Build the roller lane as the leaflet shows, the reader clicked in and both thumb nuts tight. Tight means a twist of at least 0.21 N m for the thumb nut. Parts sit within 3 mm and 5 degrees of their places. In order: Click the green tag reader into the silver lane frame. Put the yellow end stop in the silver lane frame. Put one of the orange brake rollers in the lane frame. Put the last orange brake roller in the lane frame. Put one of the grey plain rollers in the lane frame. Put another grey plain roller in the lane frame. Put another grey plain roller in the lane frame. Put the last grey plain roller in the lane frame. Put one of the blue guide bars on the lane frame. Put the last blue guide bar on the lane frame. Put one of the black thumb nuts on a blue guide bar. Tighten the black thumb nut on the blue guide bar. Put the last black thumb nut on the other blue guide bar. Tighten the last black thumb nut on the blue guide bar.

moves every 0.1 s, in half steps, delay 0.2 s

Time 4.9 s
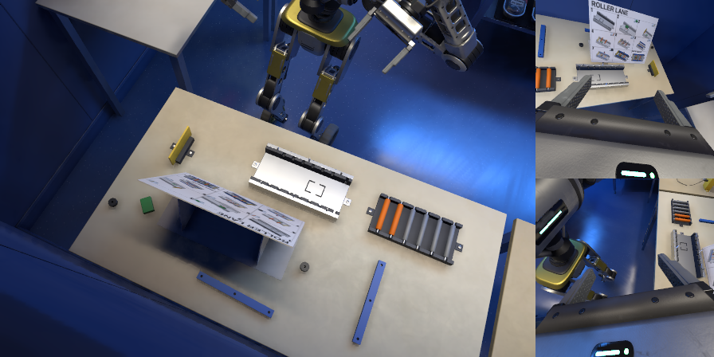C567 R495705473577560479490479403110e425724525 L564689416434556449431484571110e644716443

hold
Re493488512
Re484464530
Re479452539
Re482450538
Re485446540
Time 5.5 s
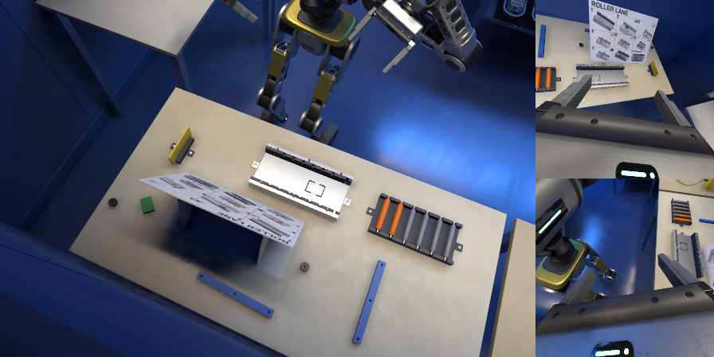C567 R495705473577560480491479403110e423720528 L564689416434556449431484571110e644716442

Re489446537
Re494452531 Le500502500
Re496458528
Re499452527
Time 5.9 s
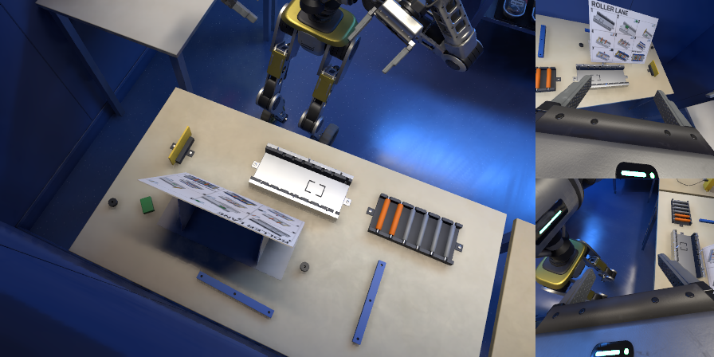C567 R495705473577560480491479403110e420709537 L564689416434556449431484571110e644716443

Re501456523
Re502460522
Re505456521
Re506460519
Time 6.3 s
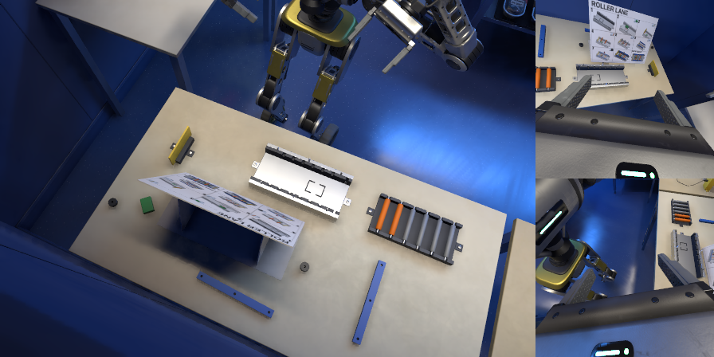C567 R495705473577560480491479403110e419699542 L564689416434556449431484571110e644716443

hold
hold
hold
B500500503
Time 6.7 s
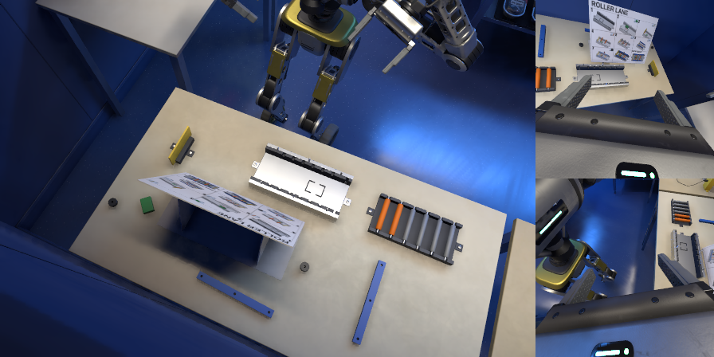C567 R495705473577560479490479403110e420692546 L564689416434556449431484571110e644716443

B500500513
B500500525
B500500537
R501500498 L503500499 B500500548
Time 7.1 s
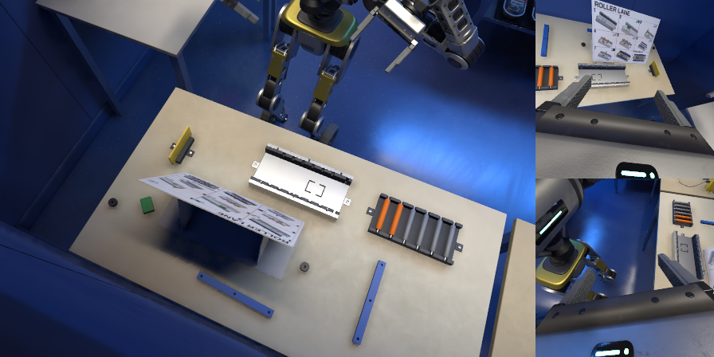C567 R496705472578560482493479402110e420692544 L567689416436556447429484569110e646716444

B500500557
L502500501 B500500564
R502500501 B500500570
B500500574
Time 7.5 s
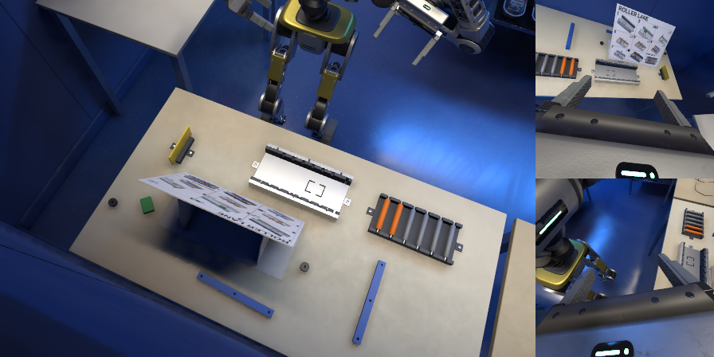C567 R506705464580560494508479403110e419692525 L585689421445556438419484557110e657716459

B500500575
B500500574
B500500571
B500500566
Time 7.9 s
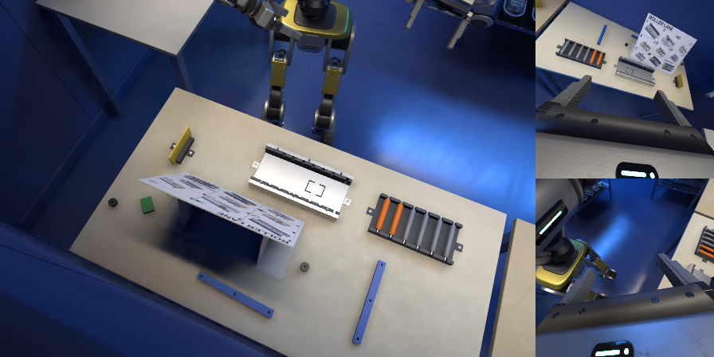C567 R522705457579560512531479407110e424692497 L609689432460556427409484537110e670716486

B500500558
B500500550
B500500540
B500500528
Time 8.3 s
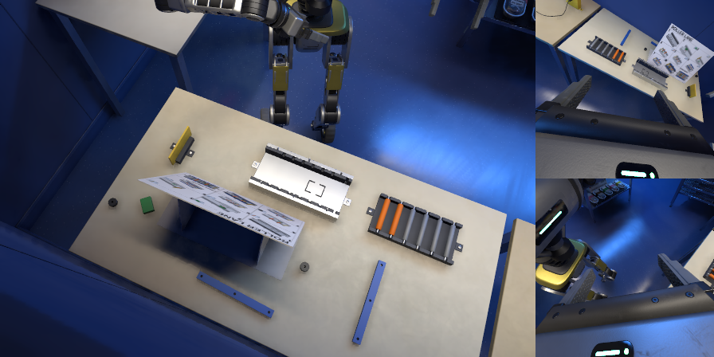C567 R537705454575560527548479415110e433692472 L627689446475555421403484519110e676716512

R498500499 B500500516
L497500496 B502500505
B511500500
B524500499
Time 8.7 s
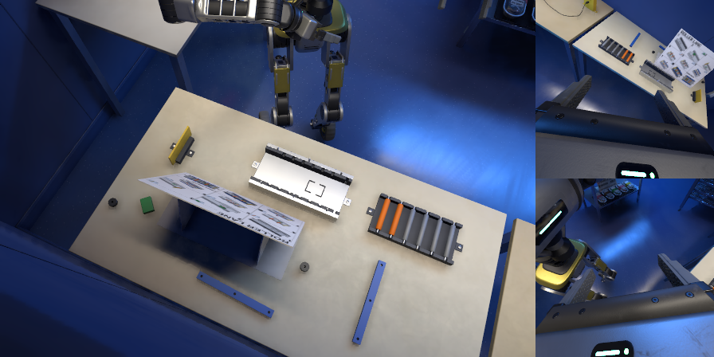C567 R543705453573560533554479419110e439692462 L633689453482555419402484511110e677716524

B538500499
B548500499
B555500500
B559500500
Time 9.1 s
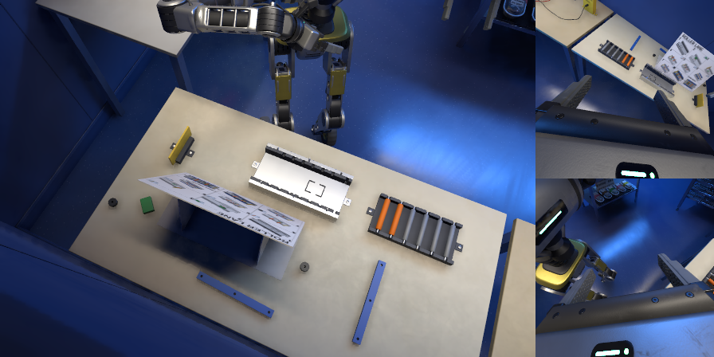C567 R544705441573560532554479418110e440692453 L634689440481555419402484511110e678715514

B560500499
L500500500 B556500499
B548500499
B538500499
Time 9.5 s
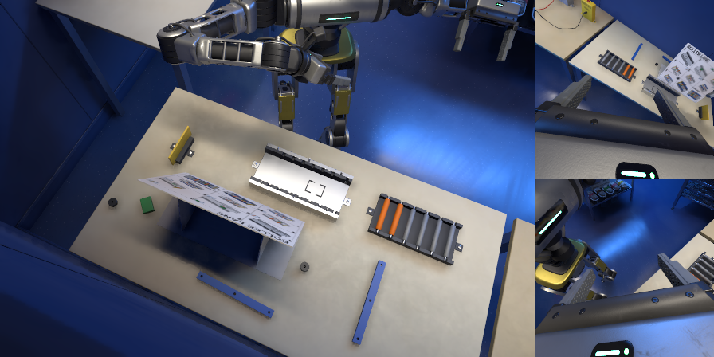C567 R546705418573560533554479418110e443692427 L636689417481556419402484512110e681715488

B526500500
B512500500
B502500494
B499500480
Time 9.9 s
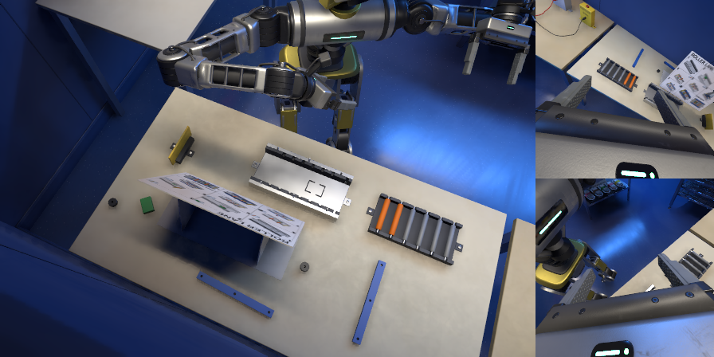C567 R548705400573560533554479418110e445692410 L638689398481556419402484512110e683715470

R497500501 B499500463
L498502495 B500500449
B501500440
B501500437
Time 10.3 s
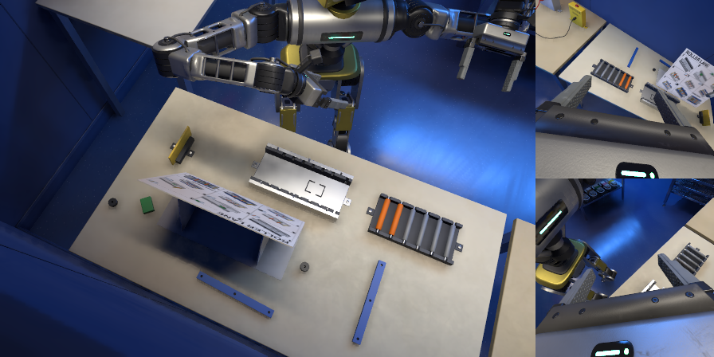C567 R542705400575560526547479414110e441692416 L632689392475556421403484520110e683715462

R500500500 L498500499 B500500440
B500500448
L501500503 B500500461
B500500478
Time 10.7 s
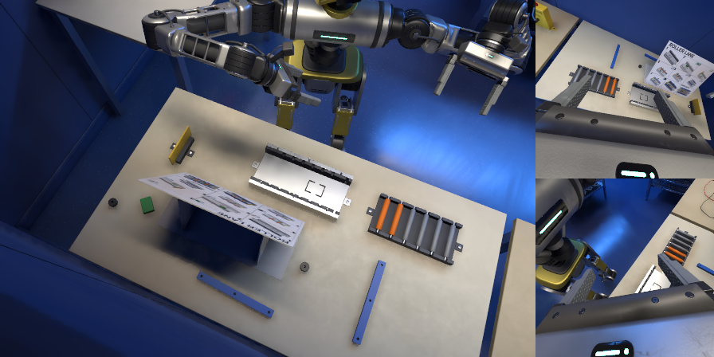C567 R529705403579560514532479408110e431692438 L616689380462556426408484536110e678715438

hold
R503500499 L504498502
hold
R500500500 L500500500
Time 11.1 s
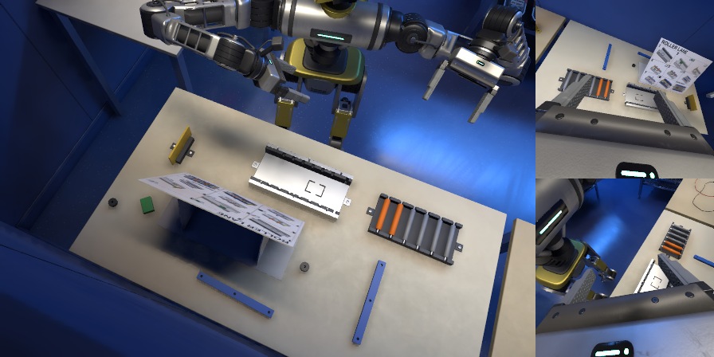C567 R524705405579560507525479405110e428692448 L608689375456556429411484543110e674715428

hold
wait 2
R480508498500506500500
R458518498502512501494
R436528497504518500500
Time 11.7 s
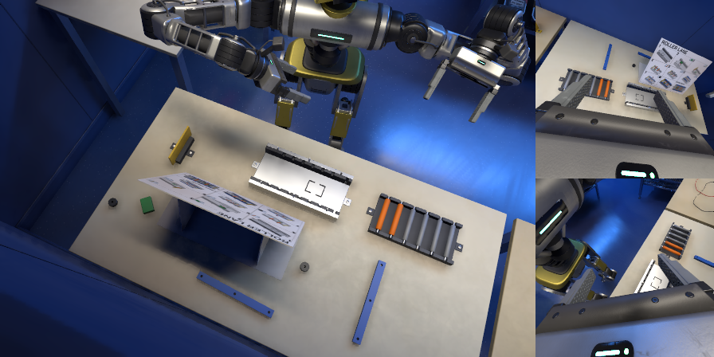C567 R524705405579560507525479405110e429692448 L609689375456556429411484543110e675716429

R419536494504522500494
R409542496504526500500
R404544496504528500495
R403542495506528501500
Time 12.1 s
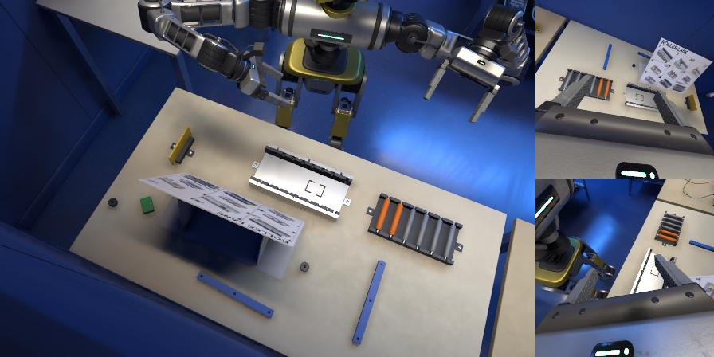C567 R511711404580560498512481403099e424697460 L609689375456556429411484543110e675716429

R401542494506528501496
R401544494506528501500
R401544494504528500495
R402544492504528500500
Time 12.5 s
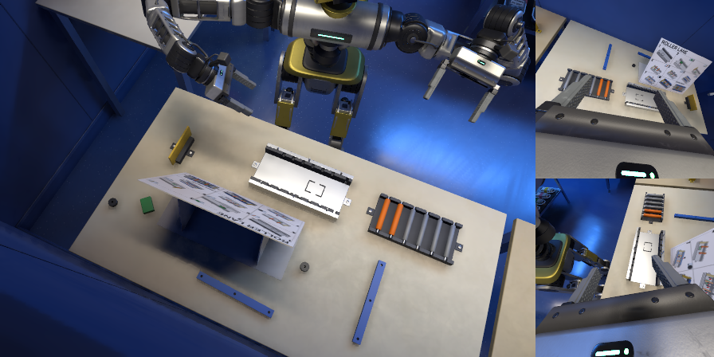C567 R489720403578560484490485402090e421704478 L609689375456556429411484543110e675716429

R401546489505528503496
R401546485505528503500
R404548480504528500495
R406548472504528500500
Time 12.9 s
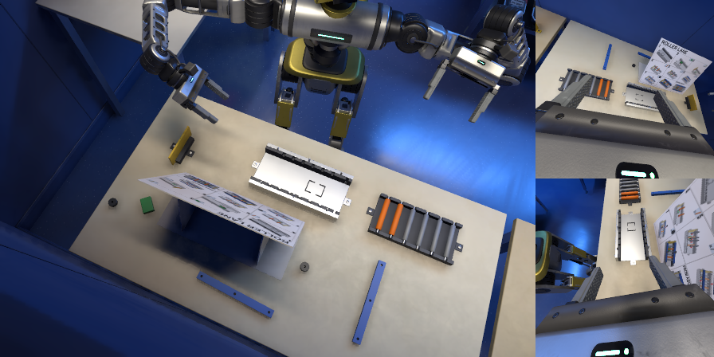C567 R470729402574561471472489405081e423706490 L609689376456556429411484543110e675716429

R408550464506528501496
R413552455506528501500
R416552450506530501495
R421552441506532501500
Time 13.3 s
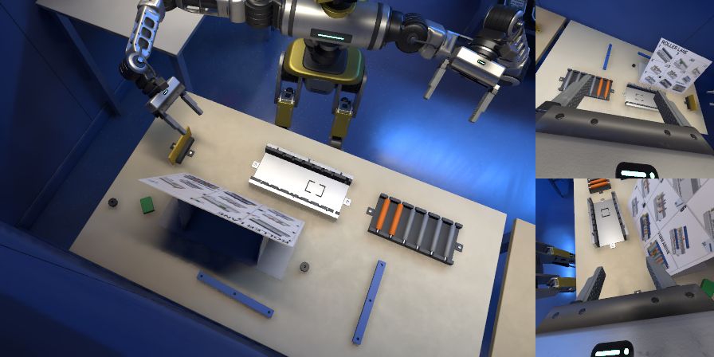C567 R446741396565563457450493414072e423707490 L609689376456556429411484543110e675716429

R426550435505534503495
R432550429505536503500e498500442 Le502500501
R436550422504536500496
R441546416504536500500
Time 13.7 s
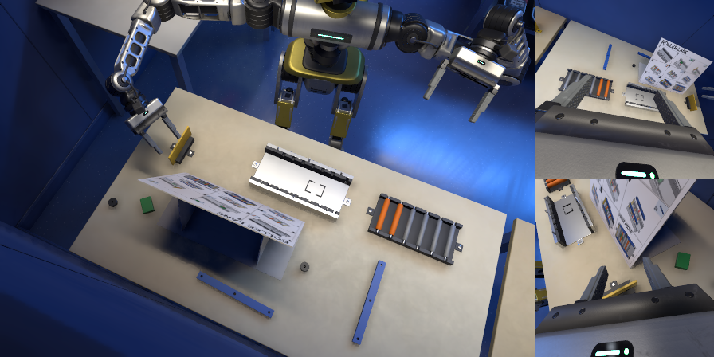C567 R428753383553566446431496428062e421708481 L609689375456556429411484543110e675716429

R449550413506534501496
R455546412506534501500
R462540415504532500500
R474530431502526501500
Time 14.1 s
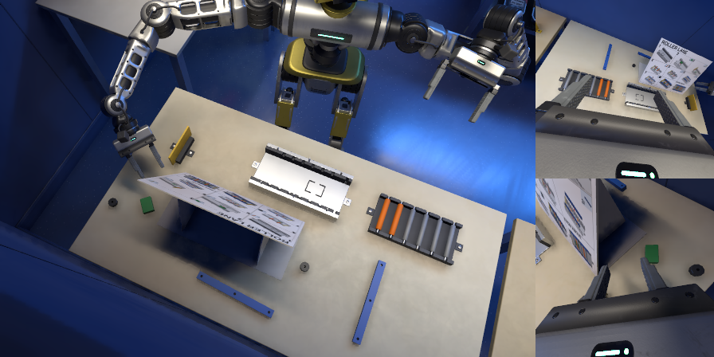C567 R416762368539568438416499446054e422710464 L609689375456556429411484543110e675715429

R483520452502518501500
R493510476502510501500
R499502490500504500497
hold
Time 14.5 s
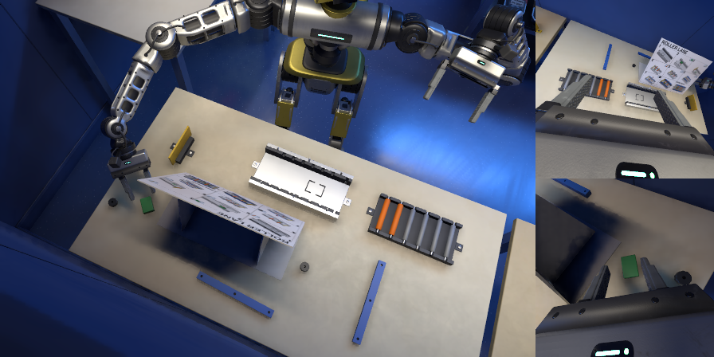C567 R408771352526570434407500464054e427714449 L609689375456556429411484543110e675715429

hold
hold
hold
R503514495
R506528489
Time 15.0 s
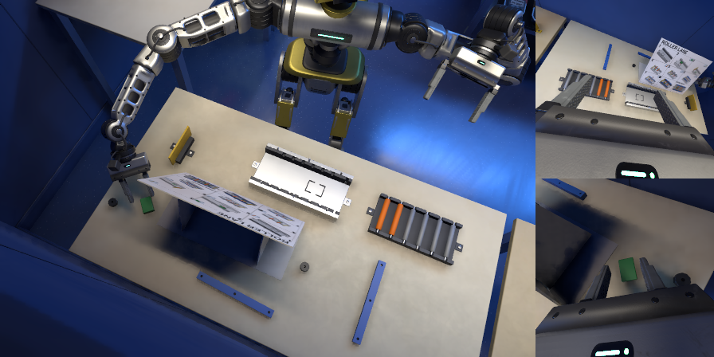C567 R407772350524571433406500467051e427714448 L609689375456556429411484543110e675715429

R508538486499498502500
R505540487
R501534494
R501524498
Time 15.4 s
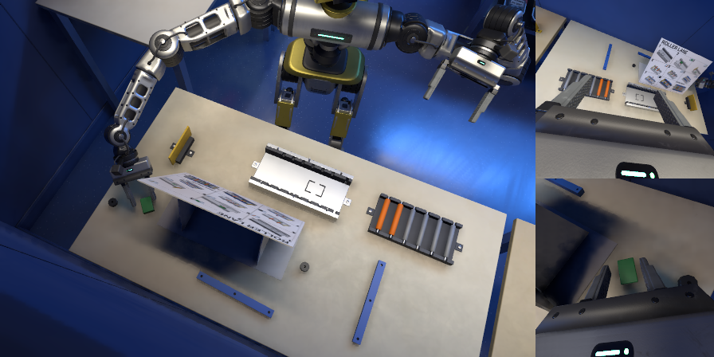C567 R408777348524571433406500466051e429717445 L609689375456556429411484543110e675715429

R500512500
hold
hold
hold
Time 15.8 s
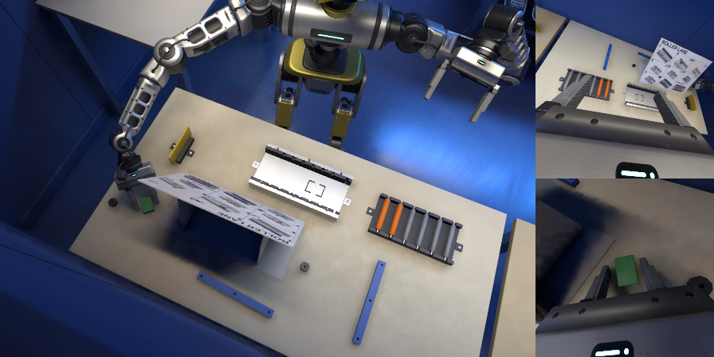C567 R409782347524570433406500466051e431720442 L609689375456556429411484543110e675715429

R499500502500500500460
R500500500500500500460
R500500500500500500460
R500500500500500500490
R500492500500500500490
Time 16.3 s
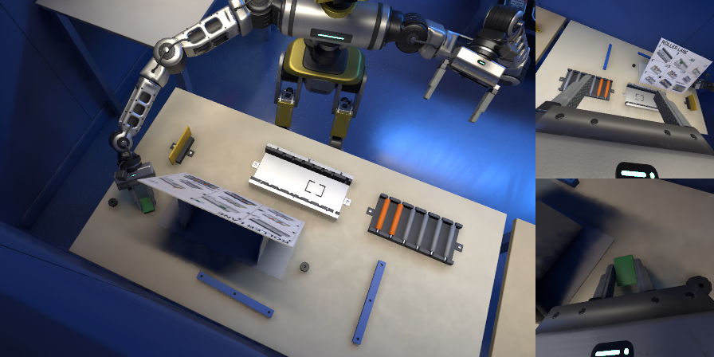C567 R409782347524570433406499466033e431720442 L609689375456556429411484543110e675715429

R500476500500500500490
R501456503e487468516
R502438508e482454524
R506426526501498498500
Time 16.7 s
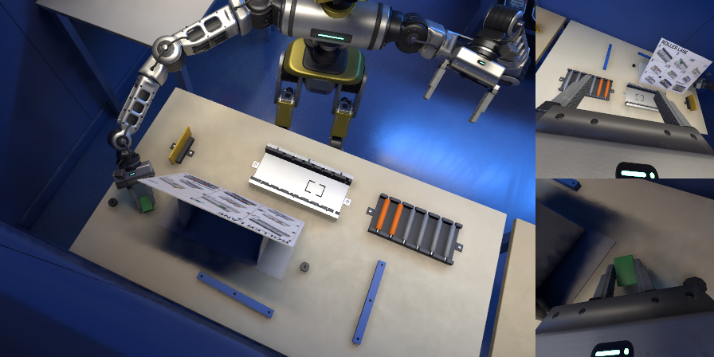C567 R408780347524570433406499466033e430719443 L609689375456556429411484543110e675715429

R514424553501494498500
R523438579500492500500
R528462595500488500500
R537482600501484498500
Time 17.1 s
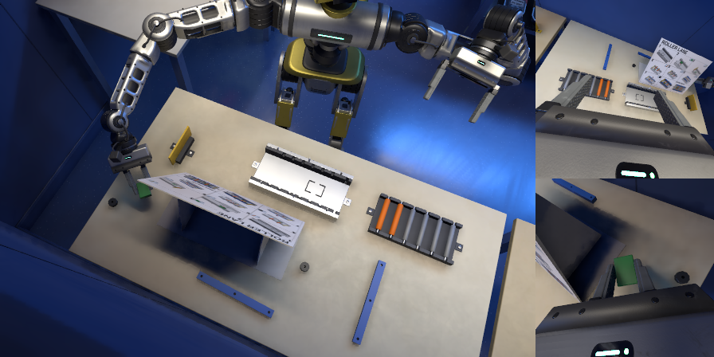C567 R411763356525571434407500464033e425709454 L609689375456556429411484543110e675716429

R550494596501482498500
R571498580500482500500
R592500557500482500500
R604500534501482498500
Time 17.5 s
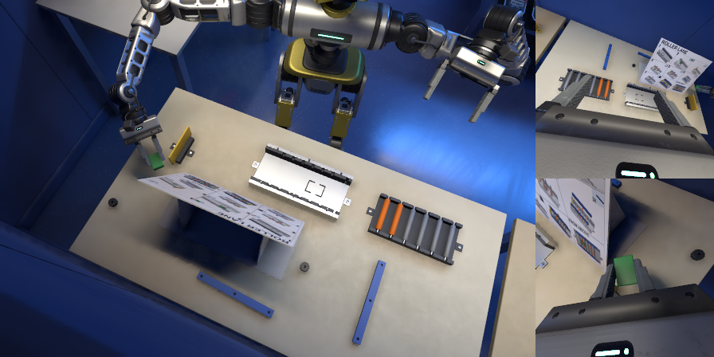C567 R420759377532571437411499454033e421707477 L609689375456556429411484543110e675716429

R609502516501482498500
R611502501500482500500
R613500493500482500500
R612500486500482500500
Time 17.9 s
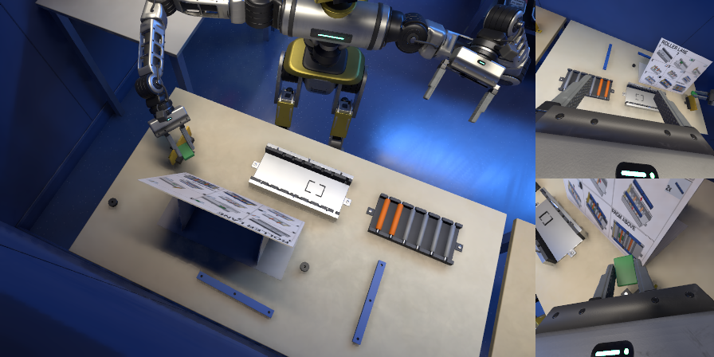C567 R443759383540571442418500443033e422708487 L609689375456556429411484543110e675715429

R609500480500482500500
R608500477501482498500e499490436 Le500498500
R608500477501482498500e502488426
R606498476500482500500e508484422
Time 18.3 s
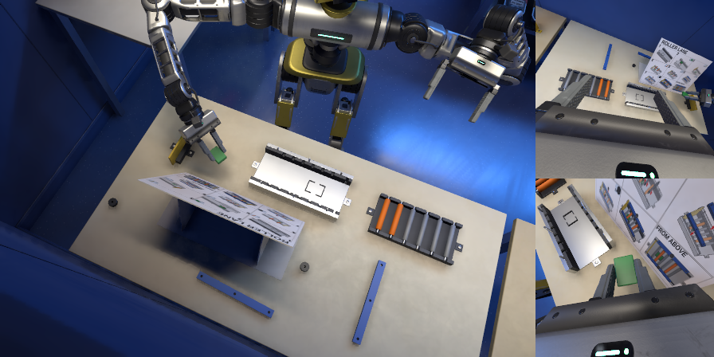C567 R468759380548571448427500432033e421707478 L609689375456556429411484542110e675715429

R608500477500482500500e512490415
R607498474498484499500e519490415
R607500474498484499500e530488407
R607500474500482500500
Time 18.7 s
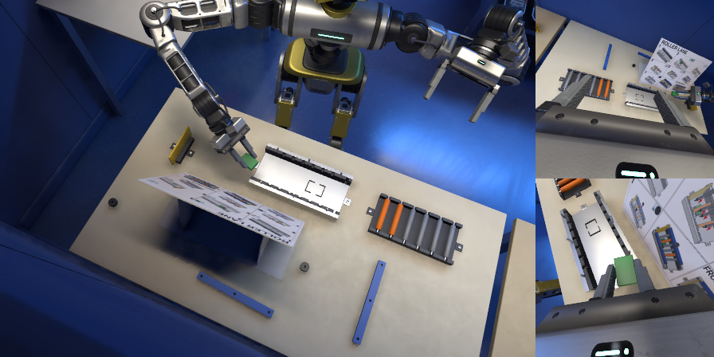C567 R492759374555571455437500422033e423705460 L609689375456556429411484542110e675715429

R606498476500482500500
R606498476498482499500
R605502475498482499500
R602514476500484500500
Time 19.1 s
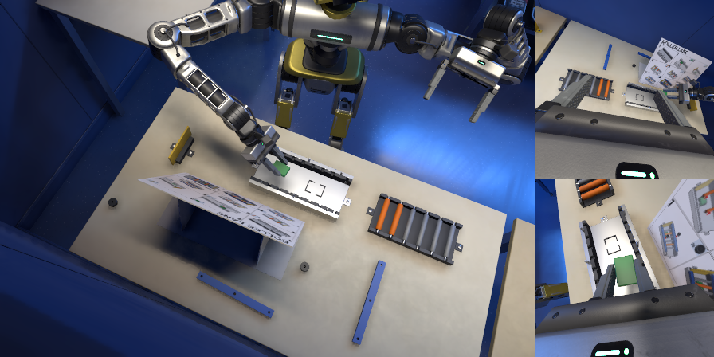C567 R516759369560571463448500415033e431702440 L609689375456556429411484542110e675715429

R596534479500486500500e568514425
R576554482500490500500e558524443
R543572487e542534464
R519570494
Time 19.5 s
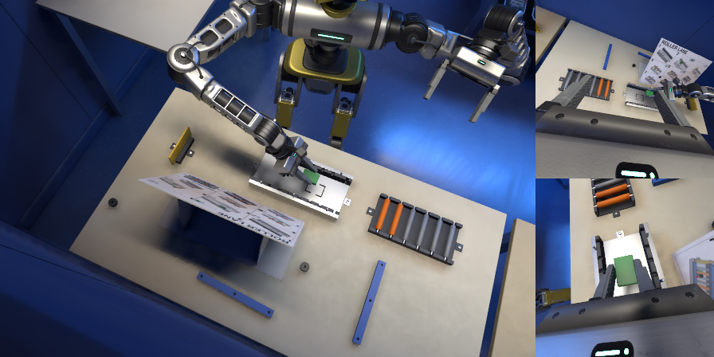C567 R539764364564571471459500409033e445704422 L609689375456556429411484543110e675715429

R503552499
R497532501
hold
R498502499
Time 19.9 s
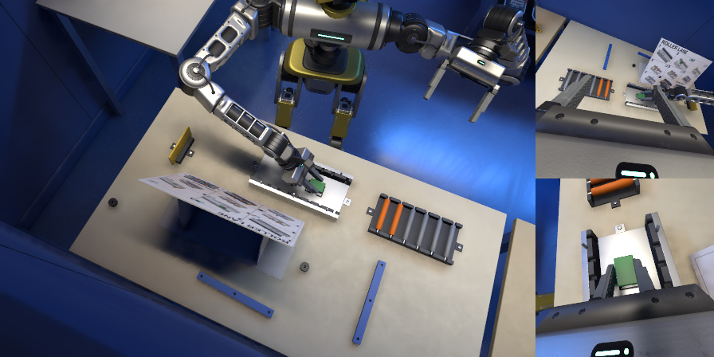C567 R543778363565571471459500409033e452711416 L609689375456556429411484543110e675715429

hold
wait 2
R499500502498500499500
R499504502
R498508499
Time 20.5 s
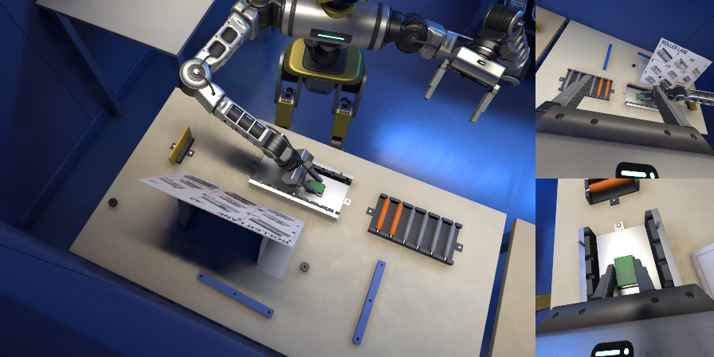C567 R543778363565571471459500409033e452712416 L609689375456556429411484543110e675715429

R498512499
R500512500
R502512501
R500510500
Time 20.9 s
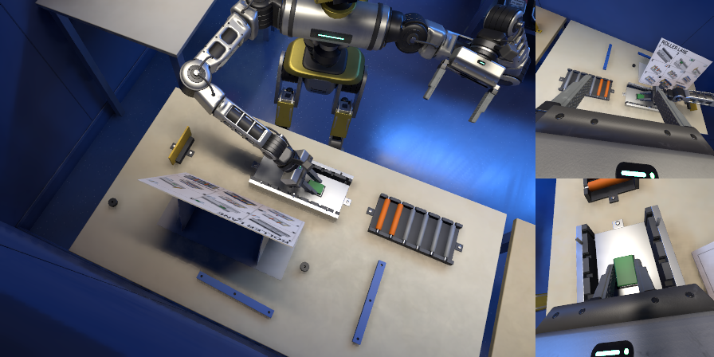C567 R542780363565570471459499409033e452713416 L609689375456556429411484543110e675715429

R500510500
hold
hold
R500502500
R500498500
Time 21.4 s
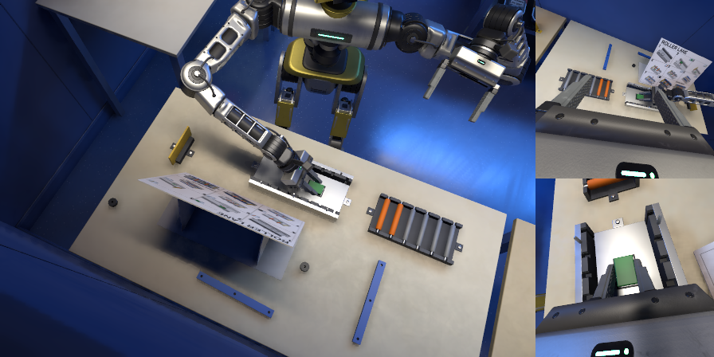C567 R542781363565570471459499409033e452714416 L609689376456556429411484543110e675716429

R500496500
hold
hold
R500496500498500499514
R500496500498500499510
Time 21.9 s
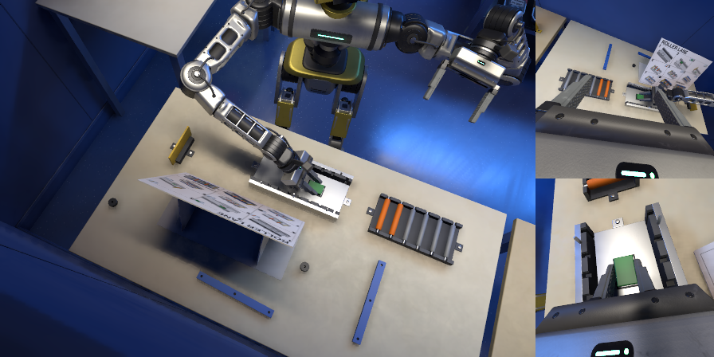C567 R542781363565570471459500409033e452714416 L609689375456556429411484543110e675715429

hold
hold
hold
hold
R500480500
